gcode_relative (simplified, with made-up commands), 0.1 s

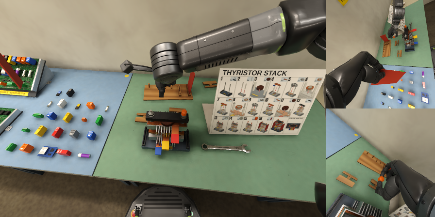R 472 6 200, 0 1 -100, 100 -5 0, 4, tips 18 33 106, 19 59 108, 6 45 63, -10 43 56, -22 42 51. L 407 406 456, 0 -1 -100, -50 87 0, 0, tips 15 -39 124, 20 -52 126, 4 -51 124, -13 -47 122, -27 -49 109. Base. Head 0 48. Camera 104 2 562, 62 0 -79, 0 -100 0

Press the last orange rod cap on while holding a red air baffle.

T1 G91 G1 X-18.6 Y6.6 Z8.1 A0.0 B0.0 C0.0 S0.0
